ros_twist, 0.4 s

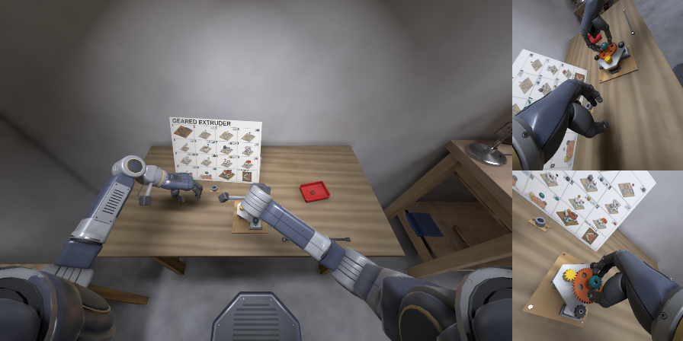R 469 4 103, 0 0 -100, 100 -8 0, 34, tips 15 22 125, 24 71 125, 6 71 125, -10 42 58, -22 41 52. L 477 259 128, 0 0 -100, -35 94 0, 39, tips 15 -20 124, 24 -74 125, 6 -73 125, -10 -40 66, -22 -39 60. Base. Head 0 50. Camera 110 1 733, 64 0 -77, 0 -100 0

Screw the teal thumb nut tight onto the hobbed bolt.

right_twist: {linear: {x: 0.001, y: 0.002, z: 0.002}, angular: {x: 0.00, y: 0.01, z: 2.06}}
right_gripper: {position: 0.036}
right_thumb: {thumb_x: 0.000, thumb_y: 0.000, thumb_z: 0.000}
right_index: {index_x: 0.000, index_y: 0.000, index_z: 0.000}
right_middle: {middle_x: 0.000, middle_y: 0.002, middle_z: 0.000}
right_ring: {ring_x: 0.000, ring_y: -0.003, ring_z: 0.010}
right_little: {little_x: -0.001, little_y: -0.001, little_z: 0.006}
left_twist: {linear: {x: 0.000, y: 0.000, z: 0.000}, angular: {x: 0.00, y: 0.00, z: 0.00}}
left_gripper: {position: 0.039}
left_thumb: {thumb_x: 0.000, thumb_y: 0.000, thumb_z: 0.000}
left_index: {index_x: 0.000, index_y: 0.000, index_z: 0.000}
left_middle: {middle_x: 0.000, middle_y: 0.000, middle_z: 0.000}
left_ring: {ring_x: 0.000, ring_y: 0.000, ring_z: 0.000}
left_little: {little_x: 0.000, little_y: 0.000, little_z: 0.000}
cmd_vel: {linear: {x: 0.000, y: 0.000}, angular: {z: 0.000}}
head: {pan: 0.00, tilt: 0.00}
